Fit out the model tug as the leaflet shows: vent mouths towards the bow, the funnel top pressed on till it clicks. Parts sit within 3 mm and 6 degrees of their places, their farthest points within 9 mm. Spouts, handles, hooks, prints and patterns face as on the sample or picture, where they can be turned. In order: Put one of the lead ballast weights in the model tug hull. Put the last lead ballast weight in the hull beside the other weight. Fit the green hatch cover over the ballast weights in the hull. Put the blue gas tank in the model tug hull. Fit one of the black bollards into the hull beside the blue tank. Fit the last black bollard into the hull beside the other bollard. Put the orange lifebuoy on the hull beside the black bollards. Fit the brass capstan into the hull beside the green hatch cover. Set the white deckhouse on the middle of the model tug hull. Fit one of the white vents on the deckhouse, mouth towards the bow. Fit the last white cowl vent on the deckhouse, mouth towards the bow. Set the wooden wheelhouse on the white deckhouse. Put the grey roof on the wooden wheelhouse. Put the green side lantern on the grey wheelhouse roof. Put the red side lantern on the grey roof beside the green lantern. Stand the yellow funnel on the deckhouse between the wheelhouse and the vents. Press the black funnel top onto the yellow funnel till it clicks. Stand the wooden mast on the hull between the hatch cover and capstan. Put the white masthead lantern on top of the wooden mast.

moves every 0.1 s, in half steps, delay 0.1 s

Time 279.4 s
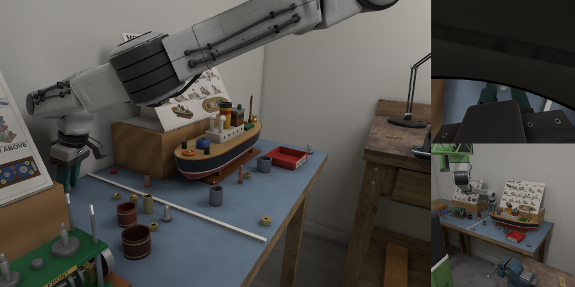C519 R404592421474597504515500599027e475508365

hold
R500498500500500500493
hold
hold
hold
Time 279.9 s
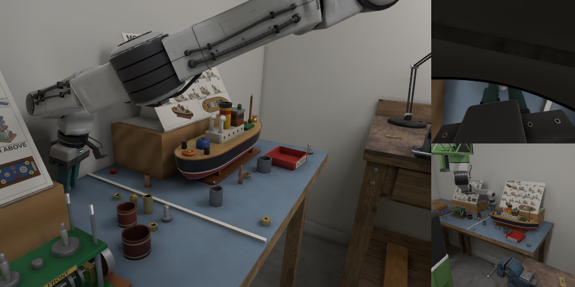C519 R404592421474597504515500599020e475508365

hold
R500500500500500500495
hold
R502500501500500500495
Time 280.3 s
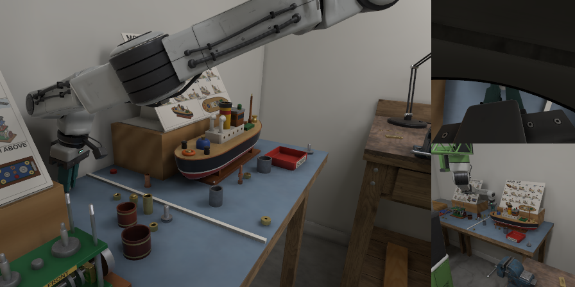C519 R404592421474597504515500599013e475508365

hold
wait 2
R500488500
R500474500
R500452500e494472481
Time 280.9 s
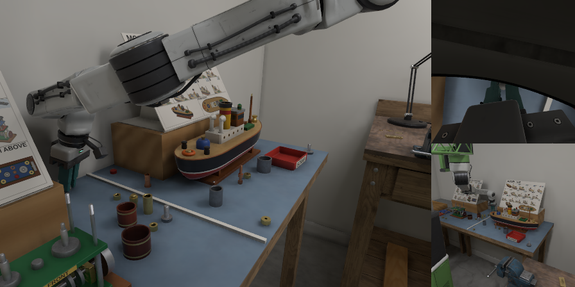C519 R404590422474597504515500599013e475507364

R503432499e489462475
R507410498e490452467
R513396500e490448465
R520390498e494446462
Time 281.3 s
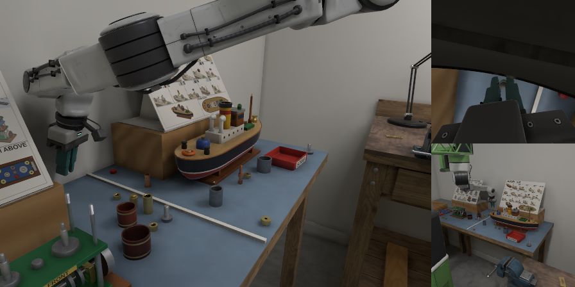C519 R405575421474596504515500599013e473498358

R530392497e499448458
R550400496501502498500e502452454
R567414495e508458450
R589440494500502500500e516474446
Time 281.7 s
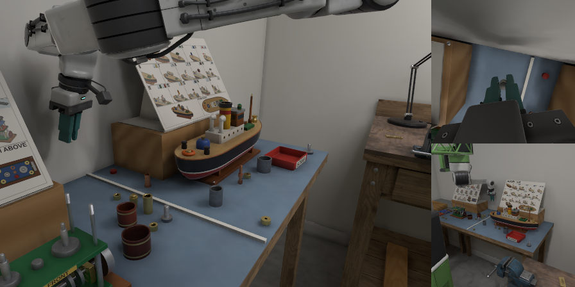C519 R413553421474596504516500599013e474487348

R603464494500502500500e519484449
R611480501501504498500e518492458
R613486510e513498473
R613488523501504498500e505498491
